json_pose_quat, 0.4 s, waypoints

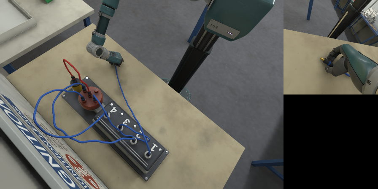R 265 -450 15, -7 -5 -100, -68 74 1, 24, tips 15 27 125, 24 66 125, 6 66 125, -10 40 66, -21 39 59. Base. Camera 806 -97 930, -42 -10 -90, -45 88 12
{"arm": {"position": [0.265, -0.450, 0.015], "rotation": [0.041, 0.364, -0.931, 0.012], "gripper": 0.024, "thumb": [0.015, 0.027, 0.125], "index": [0.024, 0.066, 0.125], "middle": [0.006, 0.066, 0.125], "ring": [-0.010, 0.040, 0.066], "little": [-0.021, 0.039, 0.059]}, "base": [0.000, 0.000, 0.000]}

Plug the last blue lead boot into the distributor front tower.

{"arm": {"position": [0.265, -0.450, 0.011], "rotation": [0.042, 0.363, -0.931, 0.015], "gripper": 0.000, "thumb": [0.015, 0.033, 0.125], "index": [0.024, 0.058, 0.125], "middle": [0.006, 0.060, 0.126], "little": [-0.021, 0.039, 0.060]}}
